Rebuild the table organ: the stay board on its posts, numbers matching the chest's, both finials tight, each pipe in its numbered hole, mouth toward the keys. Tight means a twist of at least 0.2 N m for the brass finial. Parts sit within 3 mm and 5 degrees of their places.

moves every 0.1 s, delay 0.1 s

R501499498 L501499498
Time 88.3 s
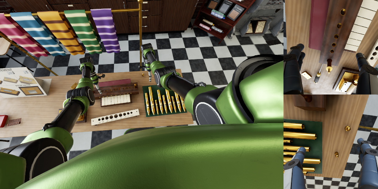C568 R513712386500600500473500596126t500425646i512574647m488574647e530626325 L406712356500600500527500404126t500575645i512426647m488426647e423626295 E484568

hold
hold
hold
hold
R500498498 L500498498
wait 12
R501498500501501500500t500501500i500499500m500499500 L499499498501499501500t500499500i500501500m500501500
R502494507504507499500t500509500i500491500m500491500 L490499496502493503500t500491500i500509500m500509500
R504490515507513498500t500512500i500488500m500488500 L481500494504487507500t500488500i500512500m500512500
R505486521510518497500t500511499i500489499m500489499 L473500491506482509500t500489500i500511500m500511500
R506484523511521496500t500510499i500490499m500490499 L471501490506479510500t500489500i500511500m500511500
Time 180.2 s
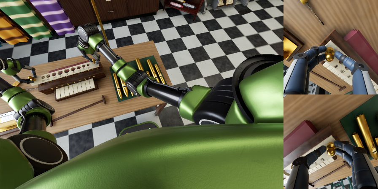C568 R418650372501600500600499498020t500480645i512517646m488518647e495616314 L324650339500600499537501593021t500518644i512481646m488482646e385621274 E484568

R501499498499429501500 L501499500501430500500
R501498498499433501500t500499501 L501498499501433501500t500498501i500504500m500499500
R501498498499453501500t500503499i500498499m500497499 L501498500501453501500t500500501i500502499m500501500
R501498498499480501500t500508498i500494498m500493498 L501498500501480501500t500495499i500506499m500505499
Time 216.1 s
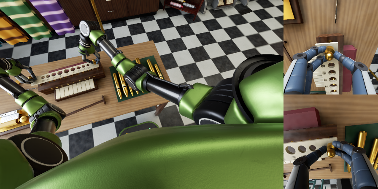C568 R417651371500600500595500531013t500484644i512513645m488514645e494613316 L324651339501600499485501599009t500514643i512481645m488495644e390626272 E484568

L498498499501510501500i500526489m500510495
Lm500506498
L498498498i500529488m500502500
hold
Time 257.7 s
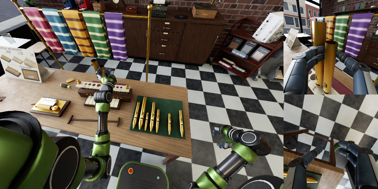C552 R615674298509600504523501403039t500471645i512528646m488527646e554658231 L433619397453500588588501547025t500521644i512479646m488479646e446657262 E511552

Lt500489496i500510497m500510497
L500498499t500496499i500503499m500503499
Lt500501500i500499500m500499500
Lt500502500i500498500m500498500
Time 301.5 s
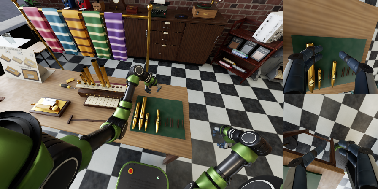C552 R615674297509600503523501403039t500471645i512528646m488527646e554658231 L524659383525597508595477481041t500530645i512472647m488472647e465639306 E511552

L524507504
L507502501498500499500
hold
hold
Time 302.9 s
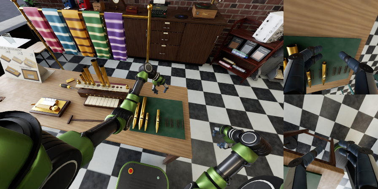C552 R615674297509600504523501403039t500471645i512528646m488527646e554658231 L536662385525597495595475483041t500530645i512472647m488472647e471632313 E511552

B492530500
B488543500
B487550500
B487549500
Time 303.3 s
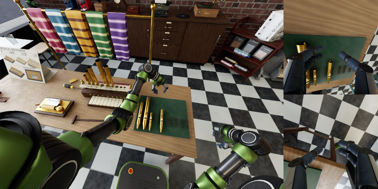C552 R614675297508600503523501403039t500471645i512528646m488527646e551658230 L534663385524597495596476483041t500530645i512472647m488472647e469632313 E511552

B489542499
B492529499
B497513500
hold
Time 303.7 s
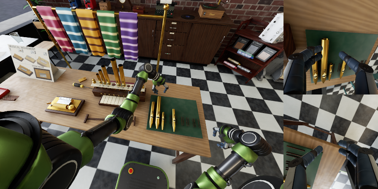C552 R617673297509599504523501403039t500471645i512528646m488527646e556658231 L537662385525597495595474483041t500530645i512472647m488472647e474632313 E512552

hold
hold
hold
hold
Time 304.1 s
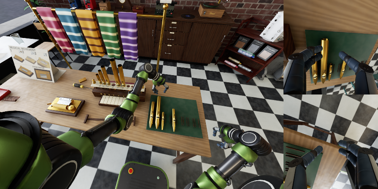C552 R615674297508600504523501403039t500471645i512528646m488527646e553658231 L535662385524597495595475483041t500530645i512472647m488472647e470632313 E511552

hold
hold
hold
hold
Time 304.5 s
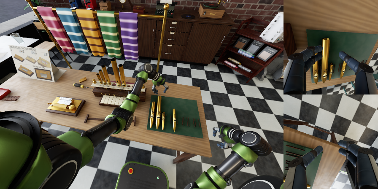C552 R615674297509600504523501403039t500471645i512528646m488527646e554658231 L536662385525597495595475483041t500530645i512472647m488472647e472632313 E511552

hold
hold
L499514499
L499529500
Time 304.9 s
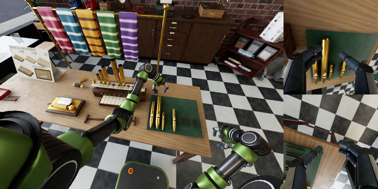C552 R615674297509600504523501403039t500471645i512528646m488527646e554658231 L536662385525597495595475483041t500530645i512472647m488472647e471632313 E511552

L500536500
L500532500
L499521500
hold
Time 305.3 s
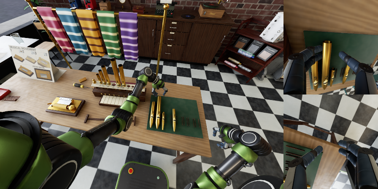C552 R615674297509600504523501403039t500471645i512528646m488527646e554658231 L536672385524597495595475483041t500530645i512472647m488472647e471633312 E511552

hold
hold
hold
L499508498
L499517498501499500500
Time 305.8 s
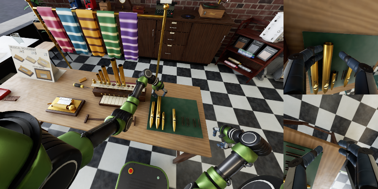C552 R615674297509600504523501403039t500471645i512528646m488527646e554658231 L536675385525597495595475483041t500530645i512472647m488472647e471633312 E511552

L499522498
L499520498
L499514499
L499509499
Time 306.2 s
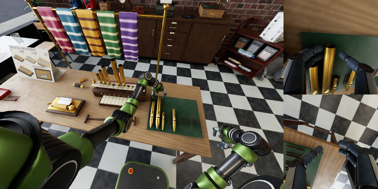C552 R615674297509600504523501403039t500471645i512528646m488527646e554658231 L536681385524597496596475484041t500530645i512472647m488472647e470634311 E511552

hold
hold
hold
Lt500496500i500504500m500504500
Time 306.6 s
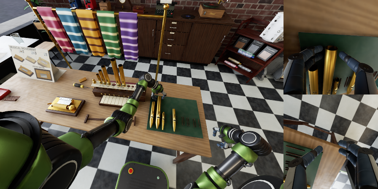C552 R615674297509600504523501403039t500471645i512528646m488527646e554658231 L535684385524597496596475484041t500530645i512472647m488472647e470634310 E511552

L499500499t500488500i500512500m500512500
hold
Lt500493498i500505498m500506498
Lt500483492i500511495m500512495
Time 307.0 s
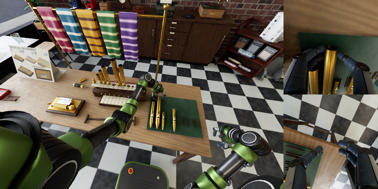C552 R615674297509600504523501403039t500471645i512528646m488527646e554658231 L535684385525597496596475484028t500523646i512478647m488478647e470634310 E511552

Lt500473486i500520491m500520491
Lt500473486i500521491m500522491
Lt500473487i500524491m500524490
Lt500474488
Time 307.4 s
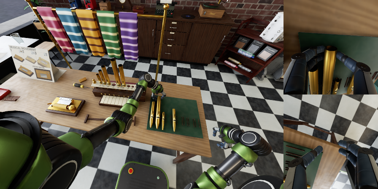C552 R615674297509600504523501403039t500471645i512528646m488527646e554658231 L535684385524597496596475484026t500520644i512478646m488478646e470635310 E511552

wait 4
L500498499
hold
hold
L495482495501500499500
L490465490503501499500
L480451480506501498500
L472446472509501497500
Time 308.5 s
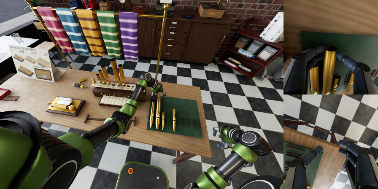C552 R615674297509600503523501403039t500471645i512528646m488527646e553658230 L534679384525597498595475483026t500520644i512478646m488478646e469636309 E511552

L465445467512501497500
L461445468513502496500
L457445472515502496500
L454445478517502495500
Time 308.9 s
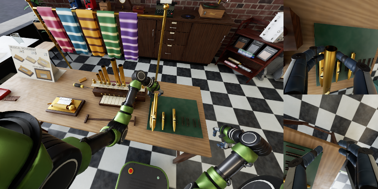C552 R615674297509600504523501403039t500471645i512528646m488527646e554658231 L525661375529595510594474479025t500520644i512478646m488478646e463645298 E511552

L452446484519502495500
L450447489520502495500
L448448493521503495500
L447449496522503494500
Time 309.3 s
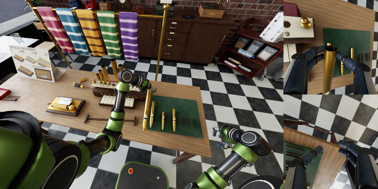C552 R615674297509600504523501403039t500471645i512528646m488527646e554658231 L509643370535589529592473471025t500520644i512478646m488478646e456649291 E511552

L446450499523503494500
L446450502523502494500
L446451503524502494500
L446452504524503494500
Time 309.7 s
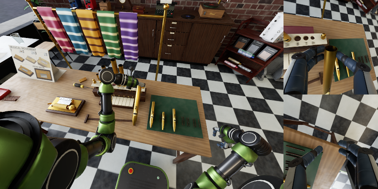C552 R615674297509600504523501403039t500471645i512528646m488527646e554658231 L492626370542576550589476461025t500520644i512478646m488478646e448651290 E511552

L447453504524503494500
L447453505524503494500
L447454506524502494500t500475489m500525490
L447455509524502494500
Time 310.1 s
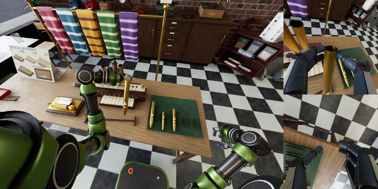C552 R615674297509600504523501403039t500471645i512528646m488527646e554658231 L475610372549556567586481452025t500520644i512478646m488478646e440650291 E511552

L448458512524502494500
L449461516524502494500
L451468524524502493500
L454476533524502493500
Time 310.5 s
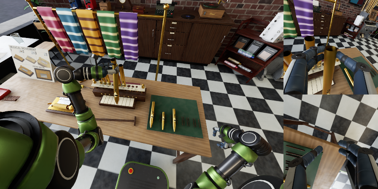C552 R616674297509600504523501403039t500471645i512528646m488527646e554658231 L458595377555532578583489446026t500521644i512478646m488478646e431648293 E511552

L459487546523502494500
L465496552521502495500
L476501540514501496500
L488501521
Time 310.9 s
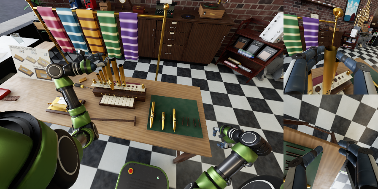C552 R616674297509600504523501403039t500471645i512528646m488527646e554658231 L444589391559506581581498441026t500521644i512478646m488478646e424644298 E511552

hold
L500498500501499500500
hold
L501499499
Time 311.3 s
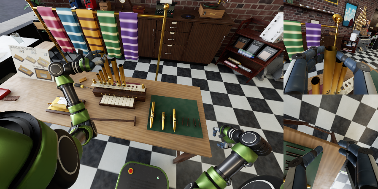C552 R616674297509600504523501403039t500471645i512528646m488527646e554658231 L440589397559500581581500441026t500521644i512478646m488478646e423642300 E511552

L502501502
L504502508500499501500
L505508511
L504516508
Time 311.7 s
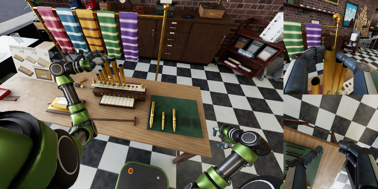C552 R616674297509600503523501403039t500471645i512528646m488527646e554658231 L441590398558500581581500442026t500521644i512478646m488478646e424642301 E511552

L502526504
L501534501
L500537500
L500533500
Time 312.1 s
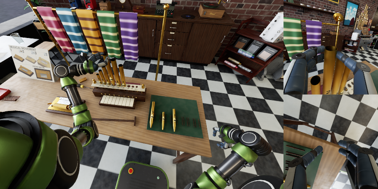C552 R616674297509600504523501403039t500471645i512528646m488527646e554658231 L442597400558500581581500442026t500521644i512478646m488478646e425644299 E511552

L500526500
L501518500
L501512499
L501508499
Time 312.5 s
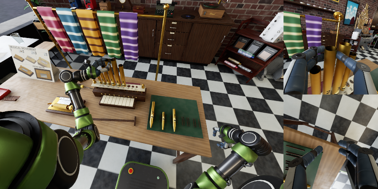C552 R616674297509600504523501403039t500471645i512528646m488527646e554658231 L442607401558500582582500442026t500521644i512478646m488478646e427646295 E511552

L500504499
L500502499
hold
hold
